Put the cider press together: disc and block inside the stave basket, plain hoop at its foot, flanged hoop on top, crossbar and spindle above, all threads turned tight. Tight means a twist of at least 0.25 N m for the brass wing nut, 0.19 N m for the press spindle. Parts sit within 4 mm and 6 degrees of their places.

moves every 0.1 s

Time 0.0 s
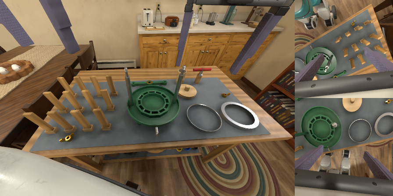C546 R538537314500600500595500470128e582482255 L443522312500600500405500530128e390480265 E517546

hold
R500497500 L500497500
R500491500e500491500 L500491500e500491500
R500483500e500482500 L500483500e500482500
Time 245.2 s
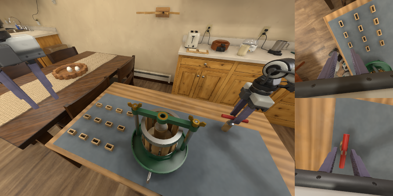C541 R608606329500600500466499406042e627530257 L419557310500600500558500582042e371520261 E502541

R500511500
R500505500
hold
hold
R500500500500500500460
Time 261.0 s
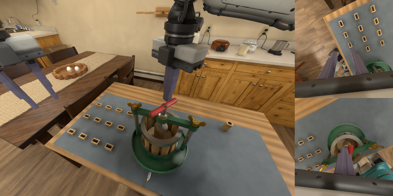C541 R516558316499600500561501421000e584504287 L418556310500600500558500582042e371520261 E502541

R491494479500500500540
R492498478500500500540
R494499484500500500540
R496500492500500500540
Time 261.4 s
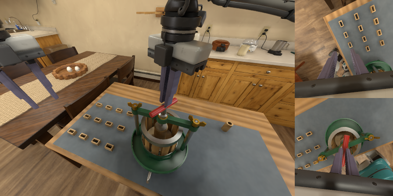C541 R513556308499600500561501421020e584502286 L418556310500600500558500582042e371520261 E502541

R499501497500500500522
hold
R500500500
hold
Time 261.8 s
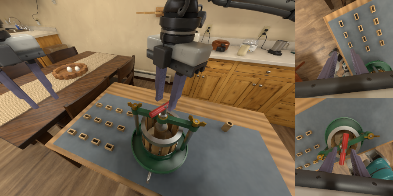C541 R512556307499600500561501421042e584502286 L418556310500600500558500582042e371520261 E502541

hold
hold
R500509500
R500517500500501499500
R500517500
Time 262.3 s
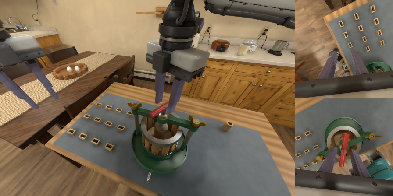C541 R512560307500600500561500420042e584503287 L419556310500600500558500582042e371520261 E502541

R500513500
R500507500
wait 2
R500500500500500500460
R500500500500500500460
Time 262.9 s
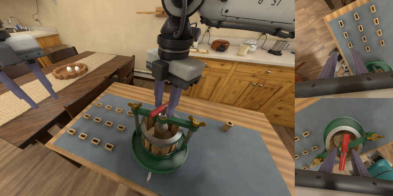C541 R512563307500600500560500420042e584505288 L418556310500600500558500582042e371520261 E502541

R500500500500500500460
hold
R500500500500500500467
hold
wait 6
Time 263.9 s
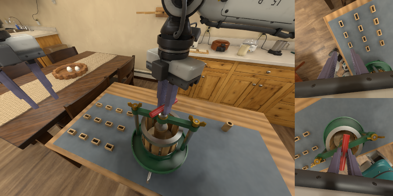C541 R512563307500600500560500420018e584505287 L418556310500600500558500582042e371520261 E502541

R500500500499512500500
R500500500499524500500e500492496
R500500500500528500500
R501500500500528500500
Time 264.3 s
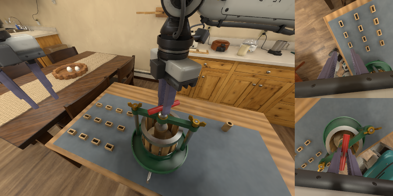C541 R512564307500600500535500406018e584502286 L419556310500600500558500582042e371520261 E502541

R501500500500528500500
R501500500500528500500
R500500500500528500500
R500500500500528500500
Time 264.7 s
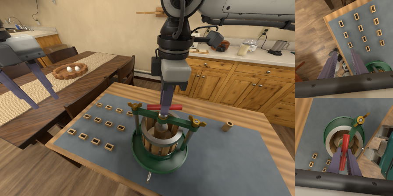C541 R512564307500600500493500400018e584500285 L419557310500600500558500582042e371520261 E502541

R501500500500528500500e499490494
R501500499500528500500
R501500499500529500500
R500500499500527500500
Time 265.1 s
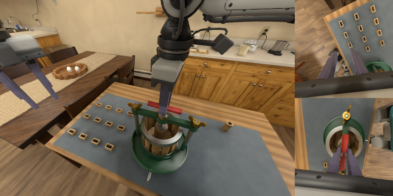C541 R512564307500600500454500411020e584496283 L419557310500600500558500582042e371520261 E502541

R500500500500518500500
R500500500500493500500
hold
hold
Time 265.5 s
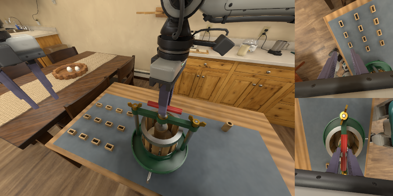C541 R512564307500600500452500412020e584497283 L418556310500600500558500582042e371520261 E502541

hold
hold
R500500500500502500522
hold
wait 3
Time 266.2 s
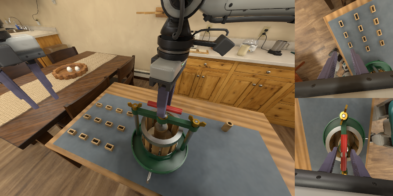C541 R512564307500600500451500413042e584497283 L418556310500600500558500582042e371520261 E502541

hold
R500496500
R500488500500500500500
R501479500
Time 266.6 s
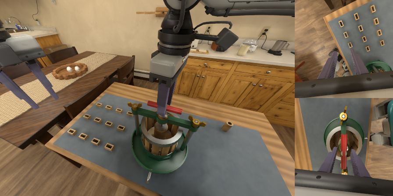C541 R512560307500600500451500413042e583496282 L418556310500600500558500582042e371520261 E502541

R503472500
R511470499
R529476499e521494485
R543485498
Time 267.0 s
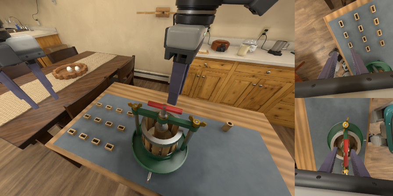C541 R521549307499600500451500413042e588492278 L419557310500600500558500582042e371520261 E502541

R550494497
R551499497
R551501498
R551501498e534513478
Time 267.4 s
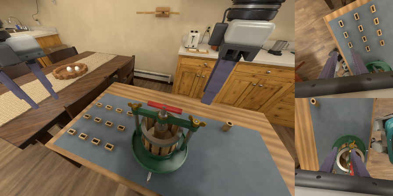C541 R544548306499600500451500413042e605498269 L418556310500600500558500582042e371520261 E502541

R552501497e531514476
R551501497e529516476
R551501497e526517477
R549501498
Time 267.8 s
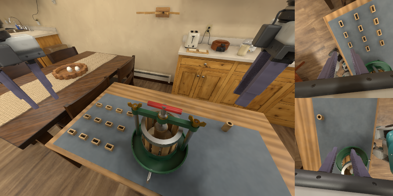C541 R566549304499600500451500413042e619505258 L419556310500600500558500582042e371520261 E502541

R545501498
R538501498
R530500499
R521500499
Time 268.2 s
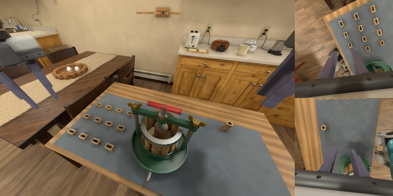C541 R582549303499600500451500413042e626512251 L418557310500600500558500582042e371520261 E502541

R510500500
R502500500
hold
R500500500
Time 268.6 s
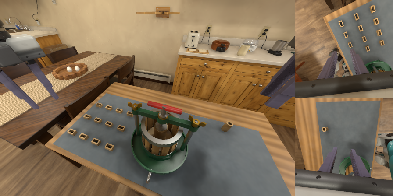C541 R583549303499600500451500413042e626513250 L418557310500600500558500582042e371520261 E502541

hold
hold
hold
hold
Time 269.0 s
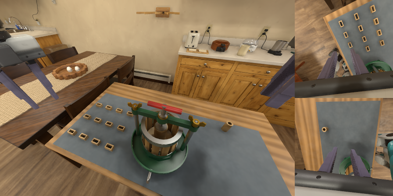C541 R584549303500600500451500413042e626513250 L418557310500600500558500582042e371520261 E502541

hold
hold
